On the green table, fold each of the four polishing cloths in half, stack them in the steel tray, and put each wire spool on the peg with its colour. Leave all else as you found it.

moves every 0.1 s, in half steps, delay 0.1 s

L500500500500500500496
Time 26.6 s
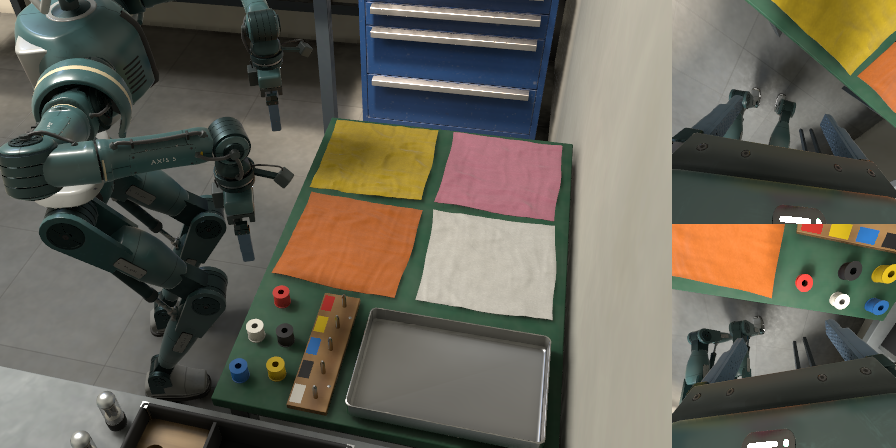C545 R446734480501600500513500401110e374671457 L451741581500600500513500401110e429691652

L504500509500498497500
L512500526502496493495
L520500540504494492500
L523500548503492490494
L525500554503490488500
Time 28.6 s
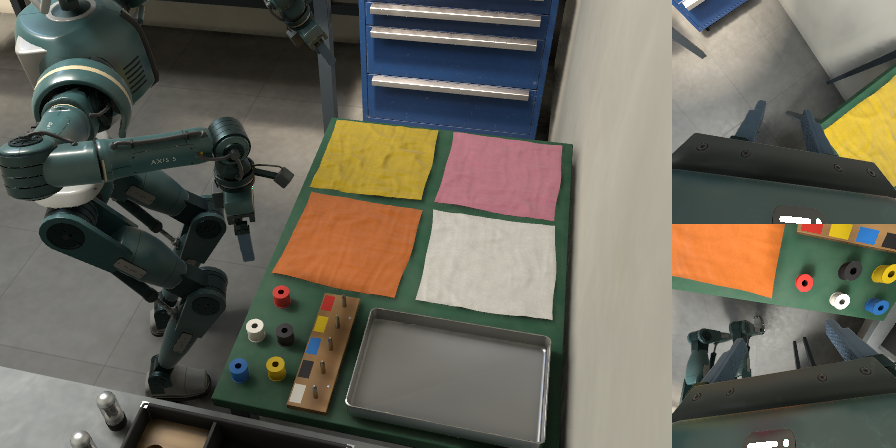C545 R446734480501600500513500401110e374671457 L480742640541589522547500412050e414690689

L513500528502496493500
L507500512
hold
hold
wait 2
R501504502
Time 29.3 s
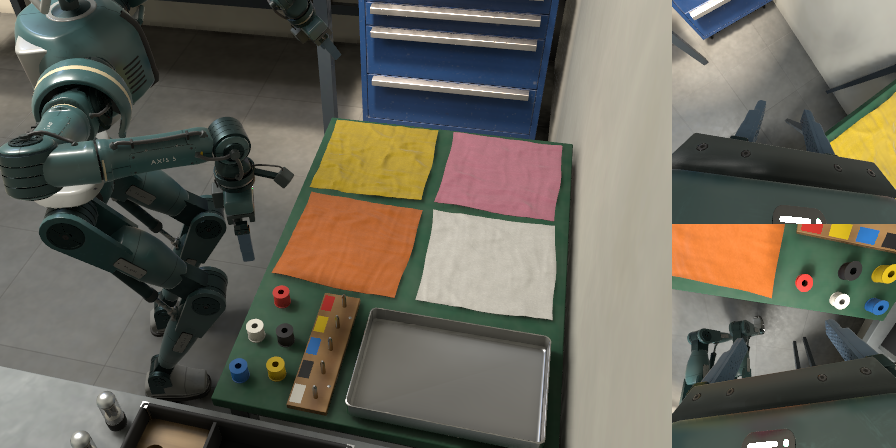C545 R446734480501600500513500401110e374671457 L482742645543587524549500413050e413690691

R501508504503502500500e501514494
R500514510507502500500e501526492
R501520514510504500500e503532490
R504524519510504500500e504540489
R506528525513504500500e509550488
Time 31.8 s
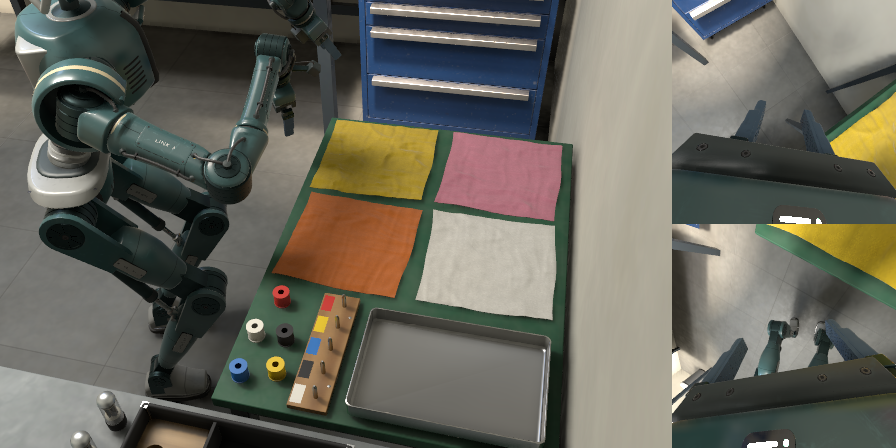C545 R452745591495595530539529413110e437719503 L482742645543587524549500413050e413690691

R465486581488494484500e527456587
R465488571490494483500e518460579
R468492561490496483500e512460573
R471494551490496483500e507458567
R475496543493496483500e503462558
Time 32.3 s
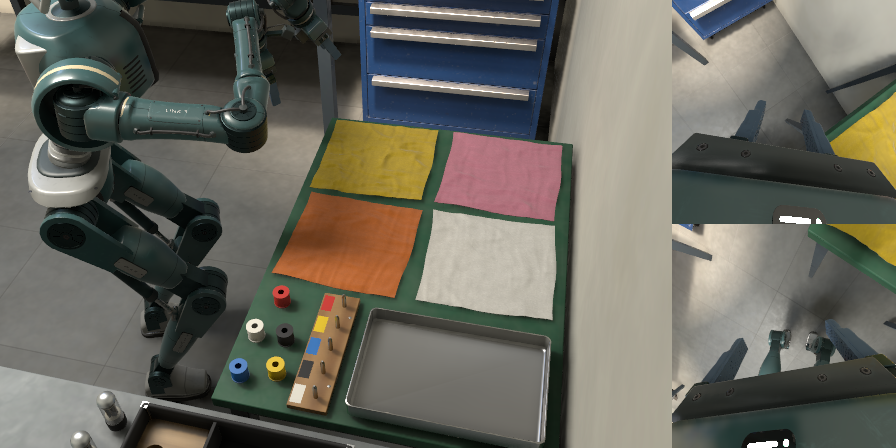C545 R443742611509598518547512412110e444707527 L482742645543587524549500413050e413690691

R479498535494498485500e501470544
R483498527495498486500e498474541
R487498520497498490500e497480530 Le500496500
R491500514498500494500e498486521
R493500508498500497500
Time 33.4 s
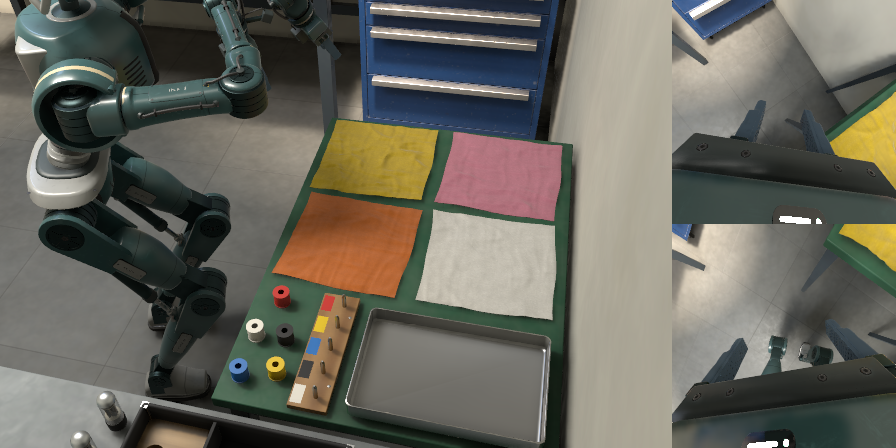C545 R438742620522597512549500413110e444698541 L482742645543587524549500413050e413690691

B511494468
B514493458
B517491449
B520489441
R502500499 B522487435
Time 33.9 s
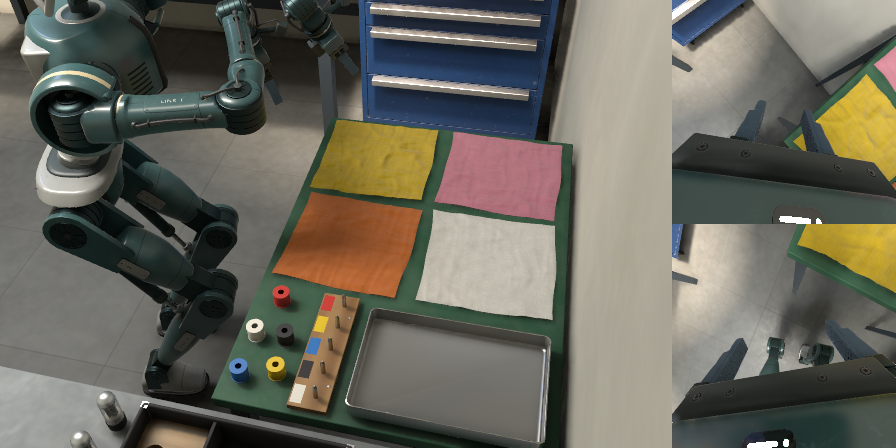C545 R448742605524597509537500407110e444698526 L496742624546587518537500407050e433690679

B524486429
B525486425
B526485423
B526485423
B525485424
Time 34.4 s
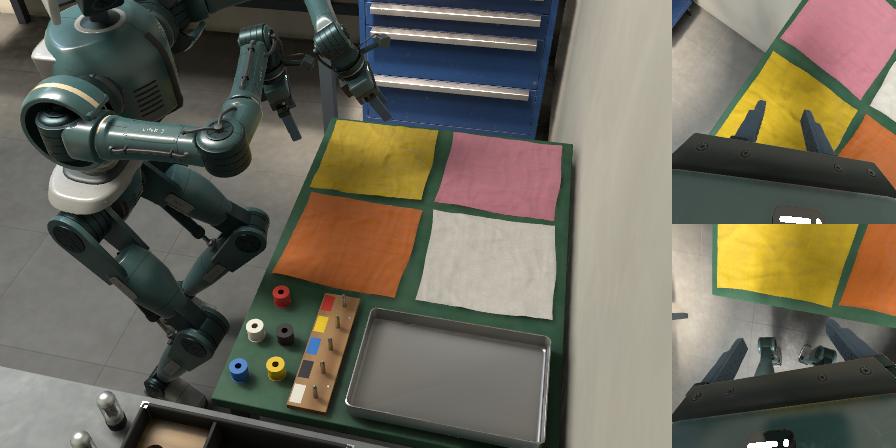C545 R464742570525597503511500401110e438698495 L514742575549587505510500401050e469690645

B524486427
B523487432
B521489439
B518490446
B515491454
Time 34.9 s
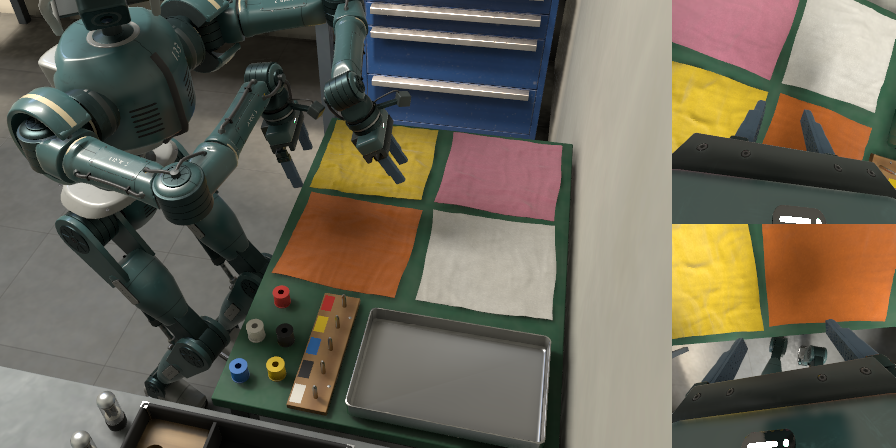C545 R469742532525597496483500401110e424698467 L519742524549587492483500401050e494690603

B512493464
B509496474
B505498485
hold
hold
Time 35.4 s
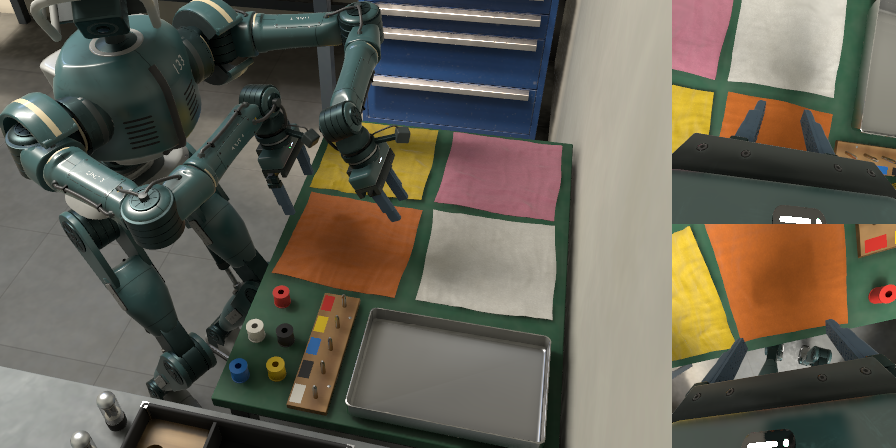C545 R468742514524597493471500404110e415698456 L516742500548587486471500404050e501690582

hold
hold
hold
R502512499500500500493 L500510500
R502524499500500500482 L502522499
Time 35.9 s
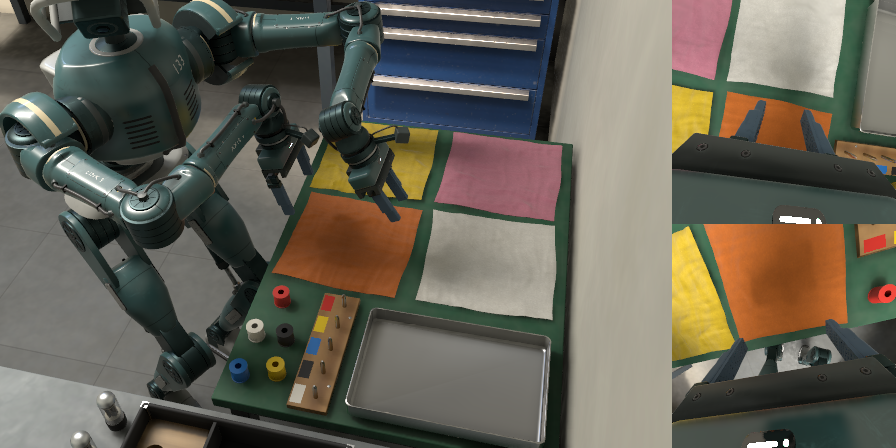C545 R468742515524597493471500404110e415698456 L516742500548587486471500404050e501690582

R502532496 L502532496
R502536496500500500482 L500536497
R502540496 L500540497
R504542495500500500485 L502542496
R504544495 L502544496
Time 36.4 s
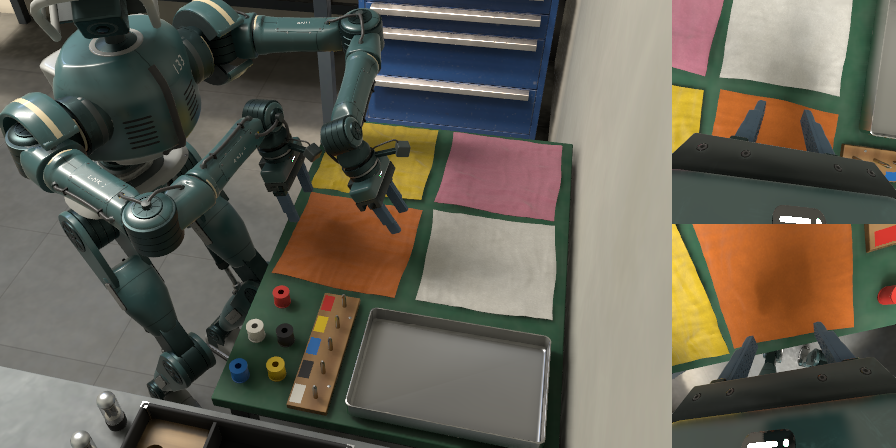C545 R468751514524597492471500404080e414703456 L517750500548587486471500404050e501694581

R503544498502500499486 L502544496
R503542498 L502540496
R502536496499500498491 L500536497
R502532496 L500532497
R503526498 L500526497
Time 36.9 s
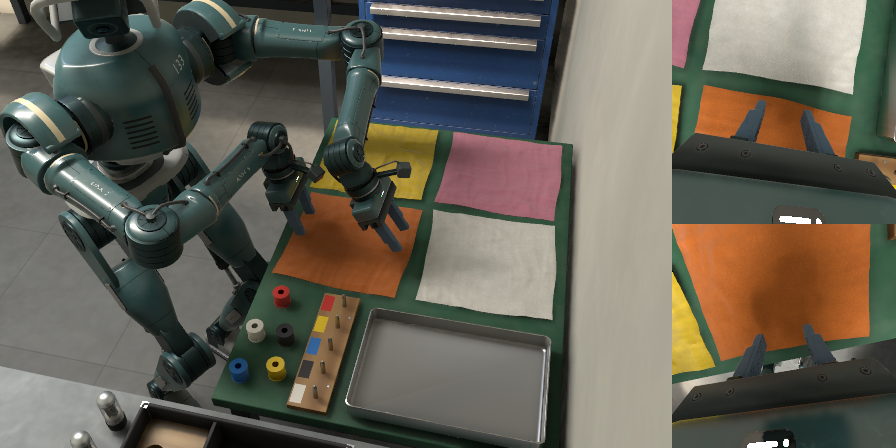C545 R469762512525597492471500404051e413709455 L517762499548587486471500404050e501699579

R500516497 L500514500
L500504500
L500500500
hold
hold
R500500500 L500502500
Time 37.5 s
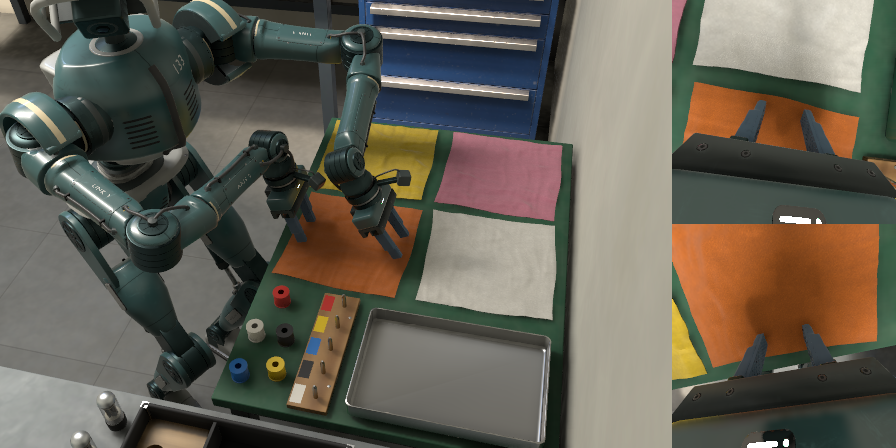C545 R469766512525597492471500404051e413711455 L517765498548587486471500404050e501701579

R500504500 L500506500
R501506502 L500508500
R501508502 L498508501
R500508500501498502500 L500508503
R500508500 L501510502
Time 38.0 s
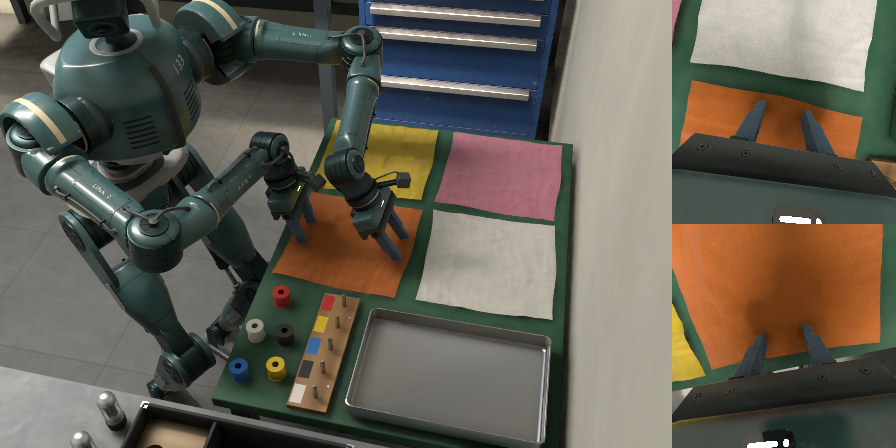C545 R470767512525597492471500404051e413712456 L517767498548587486471500404050e501702579

R500506500 L500508500
R500506500 L498506501
L500504500500498500500
L500504500
L500504500500500500500
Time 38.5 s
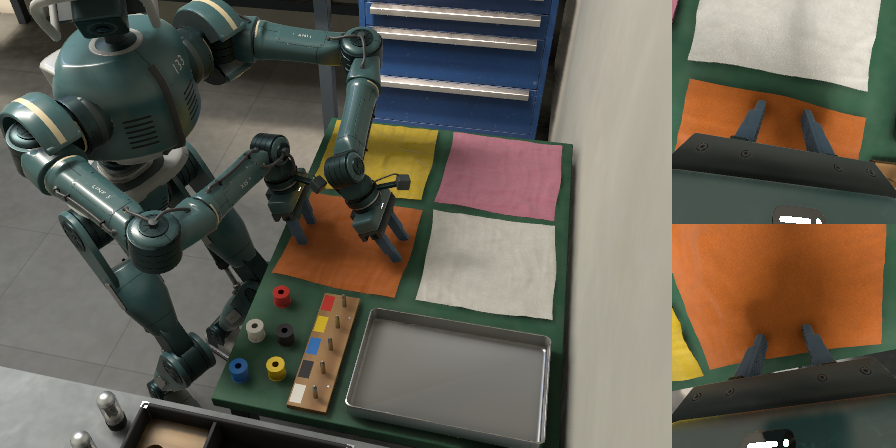C545 R470768512525597493472500404051e413712456 L517768498548587486472500404050e501703579

hold
R500506500500500500494 L500504500500500500495
hold
L500506500
R500506500500500500490 L500506500498500501496
hold
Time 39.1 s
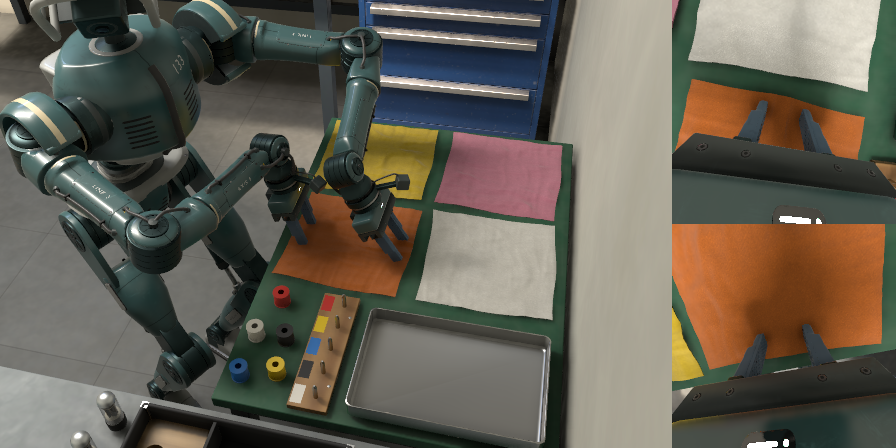C545 R470768512525597493472500404050e413712455 L517768499549586486472500404046e501703579

hold
L500506500501500502500
R500506500501500502496 L500506500501500502495
hold
hold
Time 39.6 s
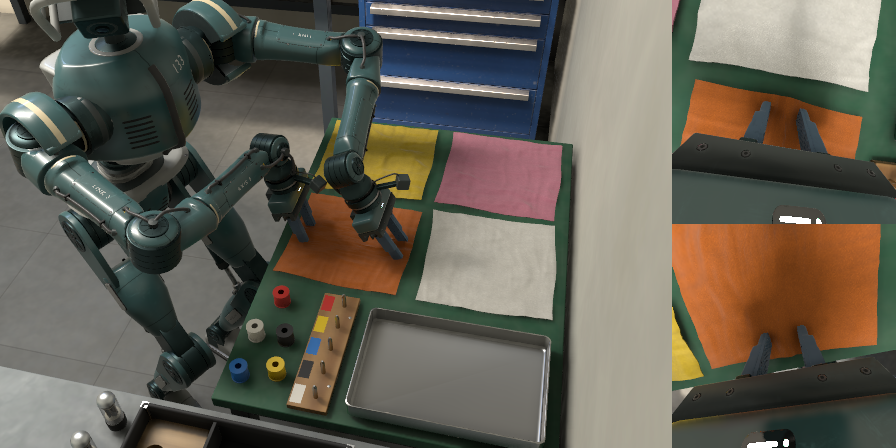C545 R470768512525597493472500404038e412712455 L517768499548586486472500404037e501703579

R499506498500502500495 L499506498498500501496
hold
R500506500
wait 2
R500506500501500502495 L499506498501500502494
hold
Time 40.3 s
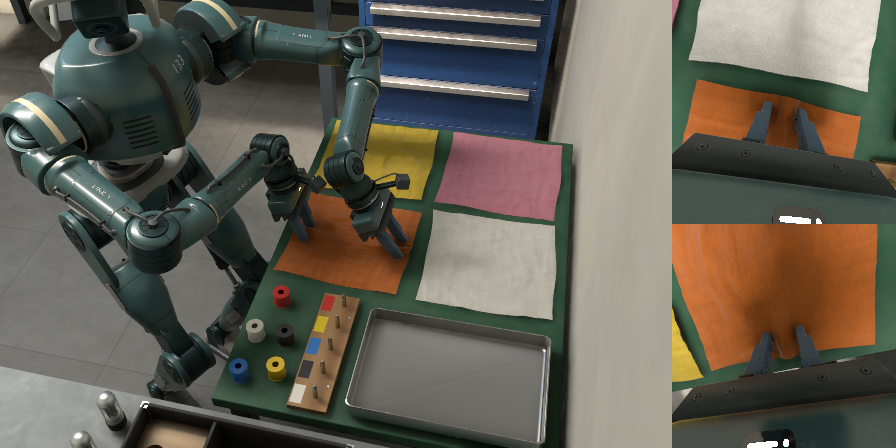C545 R470768512525597493471500404033e412712455 L517768499549586486472500404034e501703579

R500506500500500500500
hold
R500506500500500500494 L500506500498500501495
hold
hold
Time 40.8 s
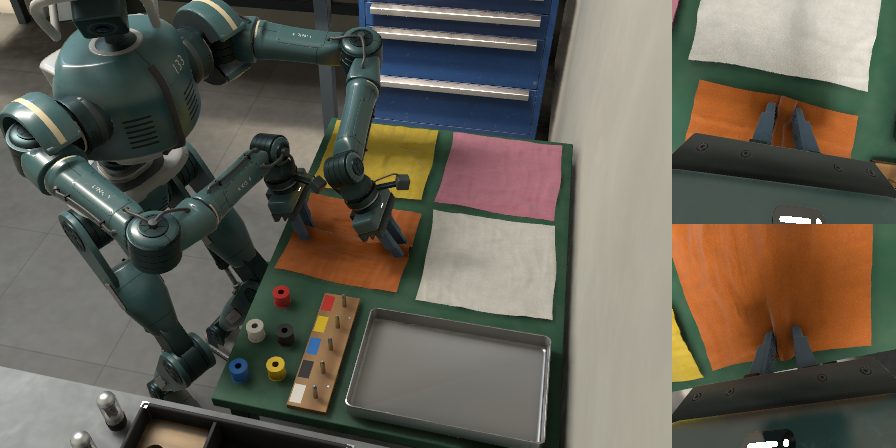C545 R470768512525597493471500404023e412712455 L517768499548586486472500404023e501703579

hold
R500506500501500502495 L500506500500502500494
hold
hold
hold
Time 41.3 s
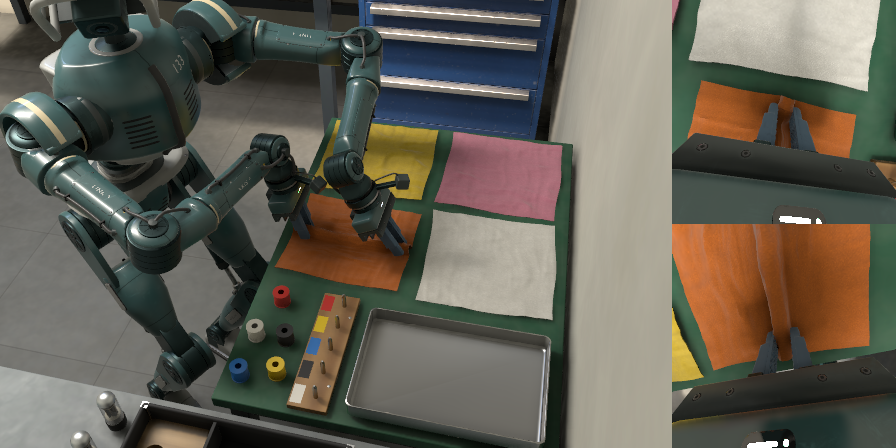C545 R470768512525597493472500404019e412712455 L517768499549586485471500404018e501703579

R500506500500500500494 L499506498501500502495
hold
hold
hold
R499506498500500500493 L500506500498500501493
R499506498500500500493 L500506500498500501493
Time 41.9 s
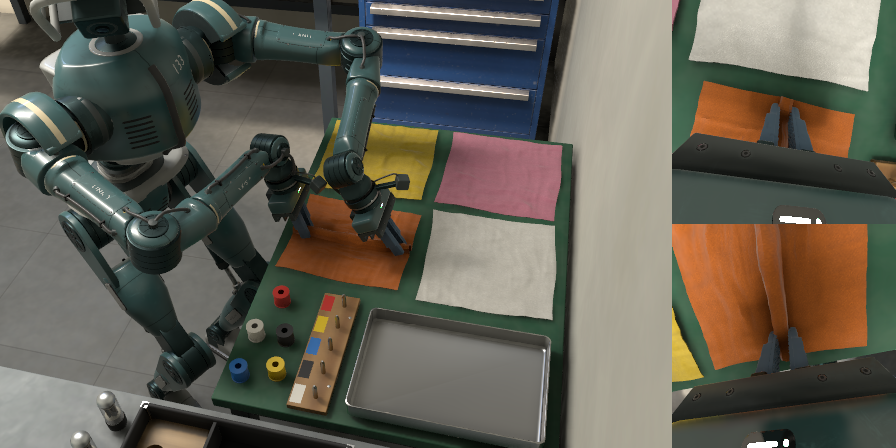C545 R470768512525597493472500404013e412712455 L517768499549586486471500404013e501703579

R498506501500500503495 L500506500501500502495
R498506501500500503495e503492500 L500506500501500502495
Re502492499
R500506500500500500500
hold
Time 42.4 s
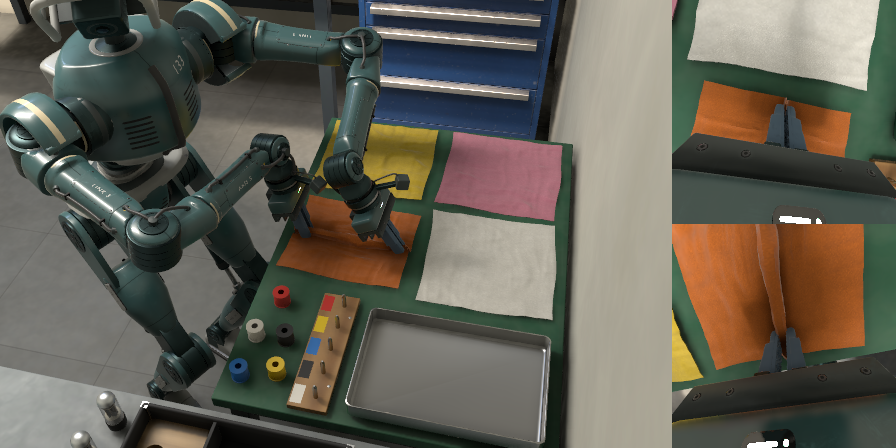C545 R470768512525597493471500404009e413711455 L517768498548586485471500404003e501703579

hold
R500498500 L501498502
R500488500 L501488502
R500478500 L503478500500498500500
R497474500 L500472500
R499472498500498500500 L500470500
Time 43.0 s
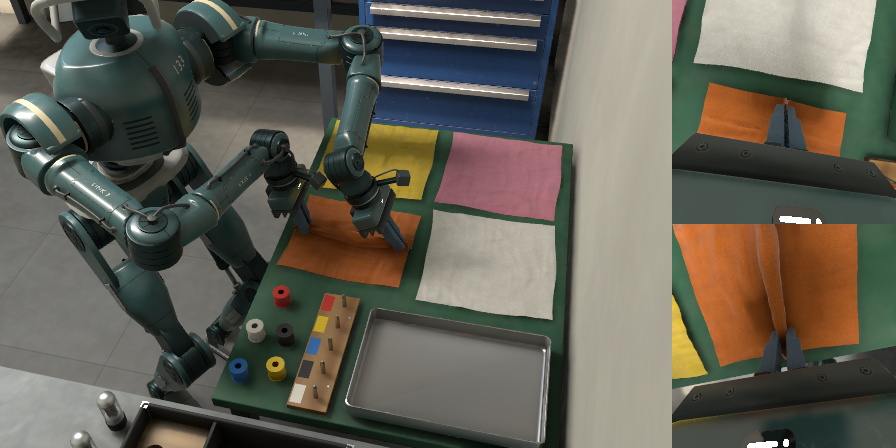C545 R470765512525597493472500404009e413710455 L517765499548587486472500404002e501702579

R500468500 L503468500
R500466500 L501466502
R500464500 L500464500
R500464500 L500462500500498500500
R499462498 L500462500
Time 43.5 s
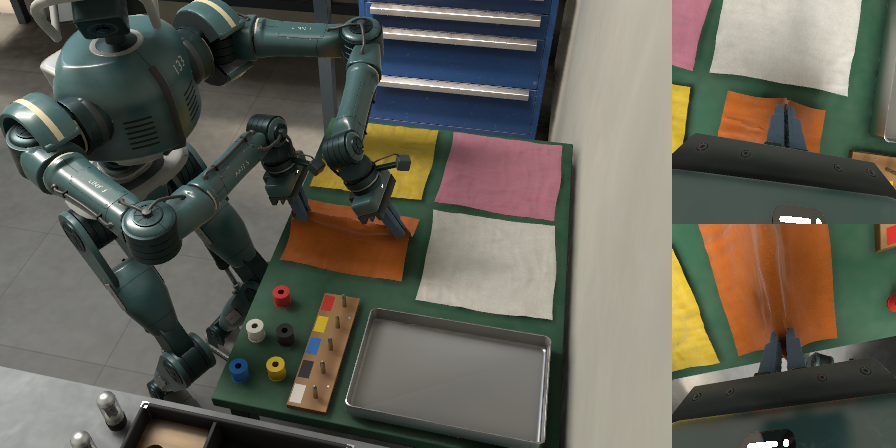C545 R470755512525597493472500404009e413706455 L517756499548587486472500404002e501697580

R499462498500498500500 L500462500
R500460500 L500460500
R500460500 L501458502500498500500
R500460500 L501460502
R500462500498498501500 L503460500
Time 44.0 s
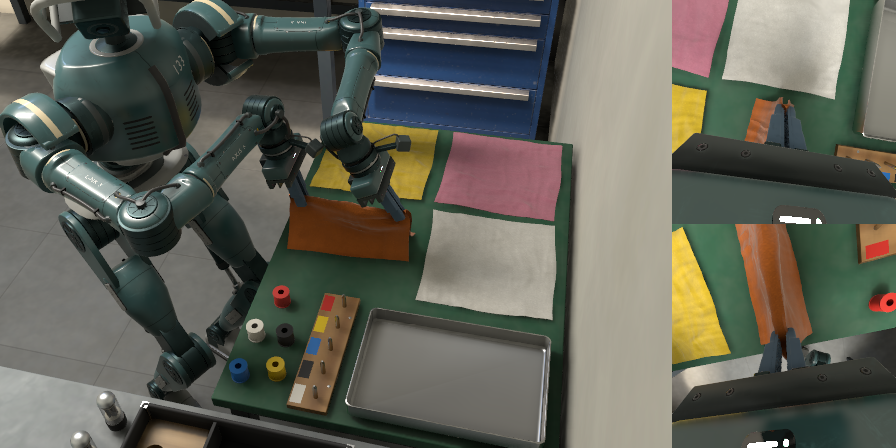C545 R469744512525597493473500404009e413700454 L517745499548587487474500404002e501692581

R500462500 L502462499
R500462500 L500462500
R500464500 L500464500500498500500
R499466498e498474501 L500466500
R500468500 L500468500e497480500
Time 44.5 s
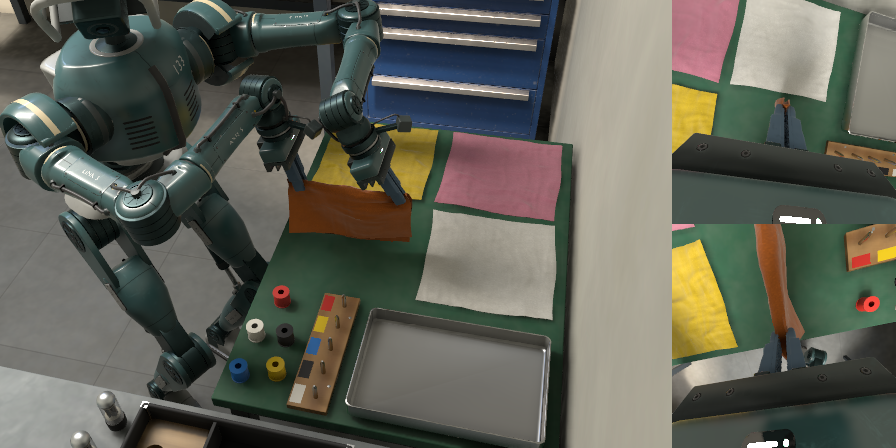C545 R469734512525597493474500403009e414695455 L517734499548587487474500403002e501688581

R500470500 L500470500
R500474500500498500500 L500472500
R500478500 L500478500
R500480500 L500480500
R500488500 L501488502
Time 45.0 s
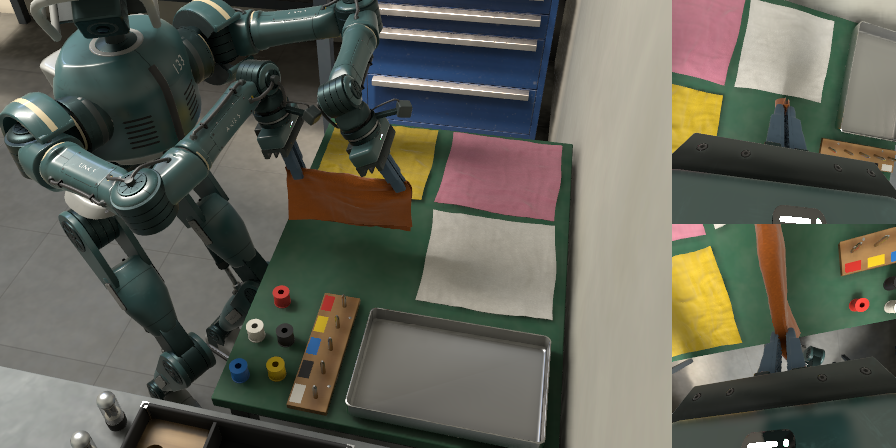C545 R469726512525597494475500403009e414689456 L517727499548587487474500403002e500683581

hold
hold
hold
hold
hold
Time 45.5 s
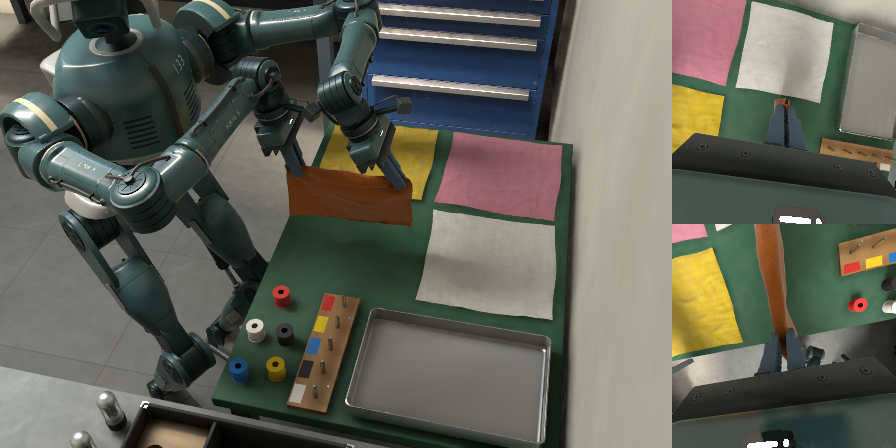C545 R469725512525597494475500403009e414689456 L517726499548587487474500403002e500683581

hold
hold
hold
hold
hold
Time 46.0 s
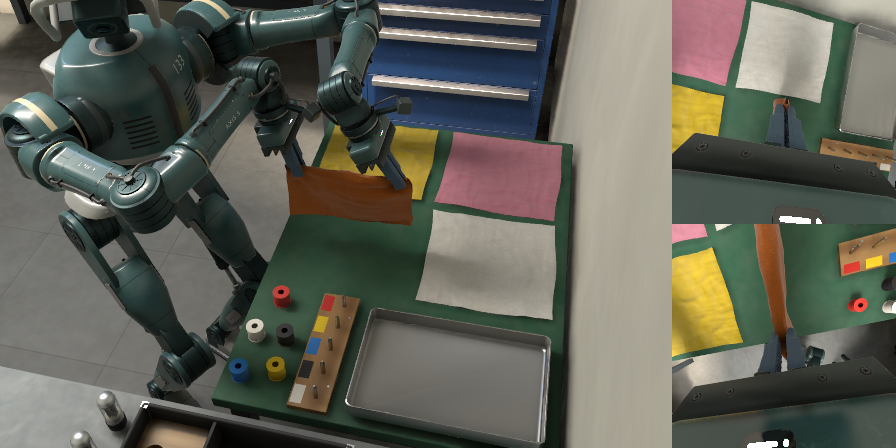C545 R469725512525597494475500403009e414689456 L517726499548587487474500403002e500683581

hold
hold
hold
hold
hold
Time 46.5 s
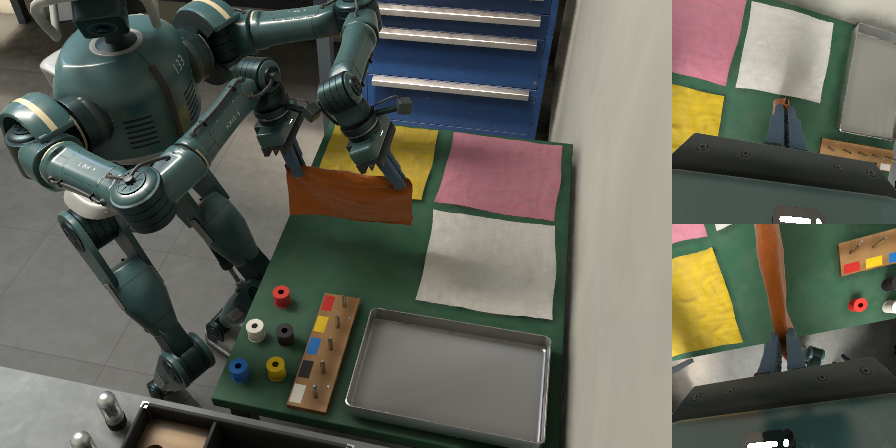C545 R469725512525597494475500403009e414689456 L517726499548587487474500403002e500683581

hold
hold
hold
B504498500
B513493499
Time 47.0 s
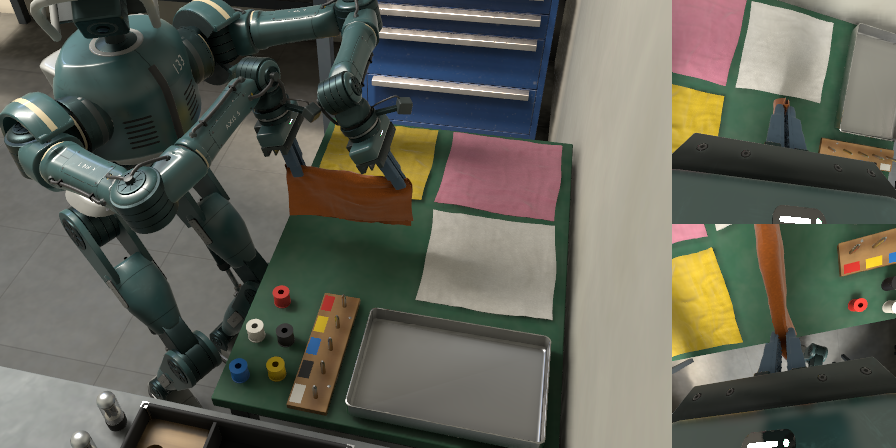C545 R469725512525597493475500403009e414689456 L517726499548587487474500403002e500683581

B526486498
B538480497
B547476497
B551473497
B552472497
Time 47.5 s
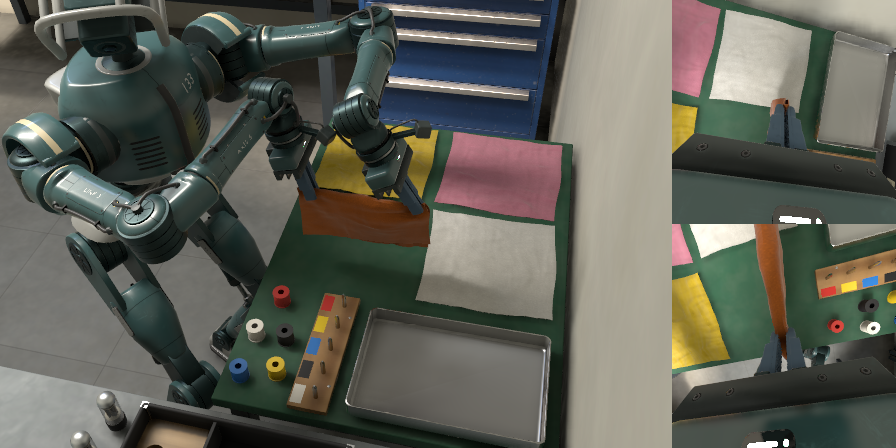C545 R476725495525597493474500403009e420689439 L524726482548587487474500404002e507683564

B548474497
B542478497
B533483497
B521489498
L498498501
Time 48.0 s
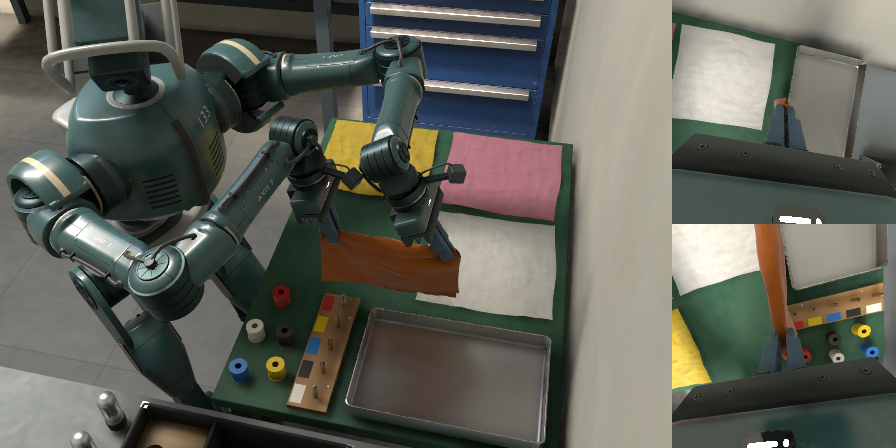C545 R487726466525597493473500404009e430689413 L535726453548587486473500404002e518683536

hold
hold
hold
hold
hold
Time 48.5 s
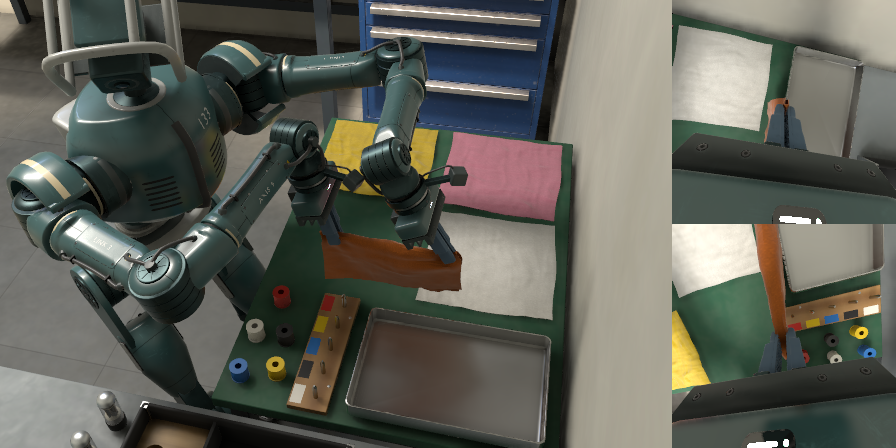C545 R487725466525597493473500404009e430689411 L535726452548587486473500404002e519683534

hold
hold
hold
hold
hold
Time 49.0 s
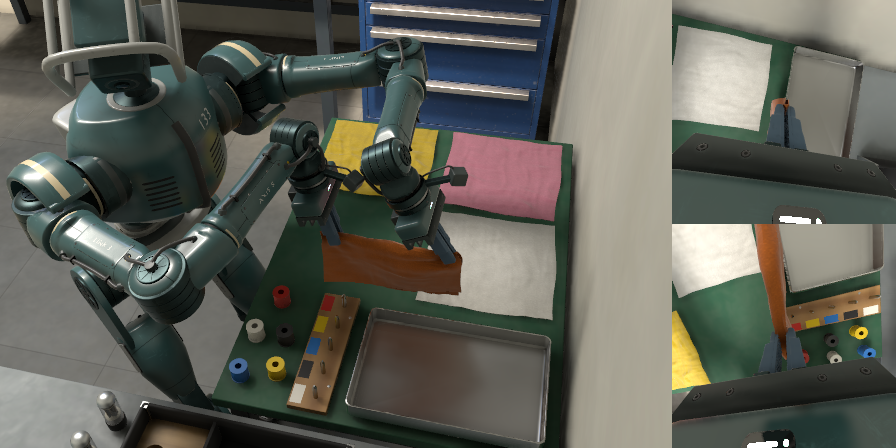C545 R487725466525597493473500404009e430689411 L535726452548587486472500404002e519683534

hold
hold
hold
hold
hold
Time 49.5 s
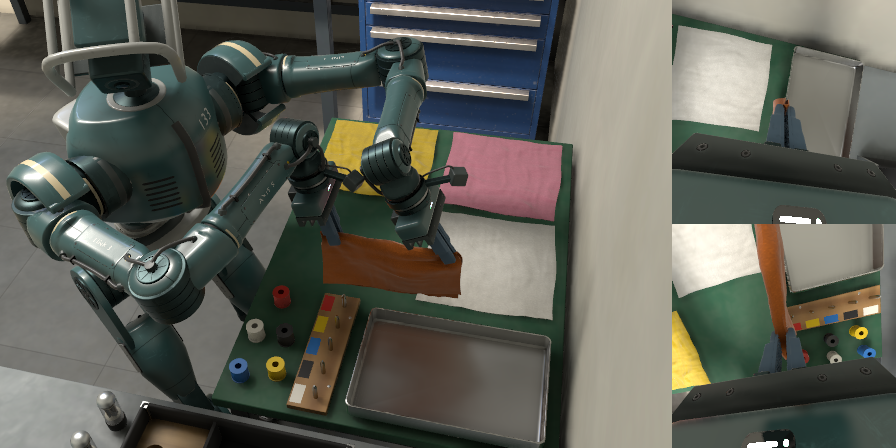C545 R487725466525597493473500404009e430689411 L535726452548587486472500404002e519683534

hold
hold
hold
hold
hold
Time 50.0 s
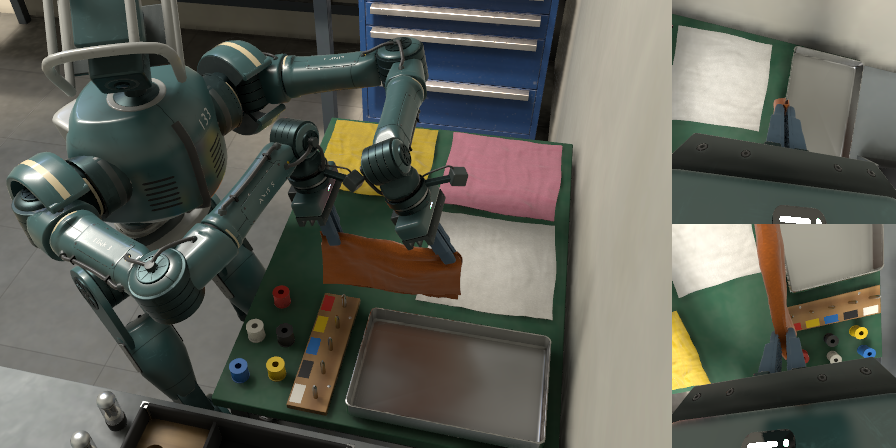C545 R487725466525597493473500404009e430689411 L535726452548587486472500404002e519683534

hold
hold
hold
hold
hold
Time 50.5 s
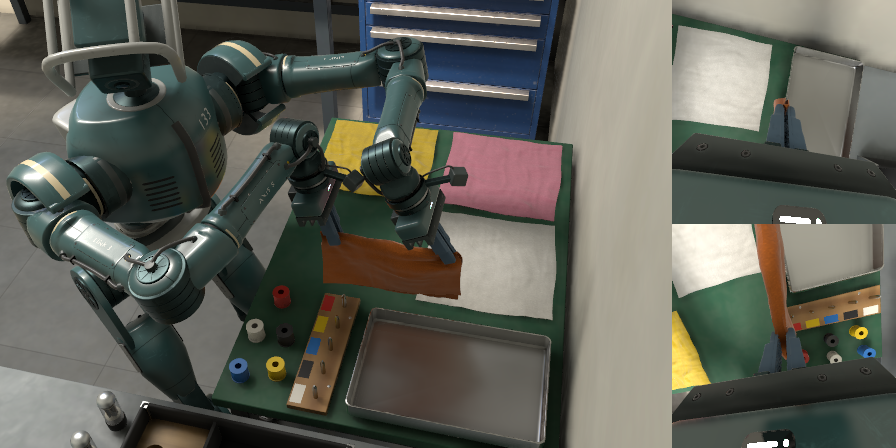C545 R487725466525597493473500404009e430689411 L535726452548587486472500404002e519683534

hold
hold
hold
R510500487498500501500 L510500487497500500500
R523500473494500502500 L523500473496500501500
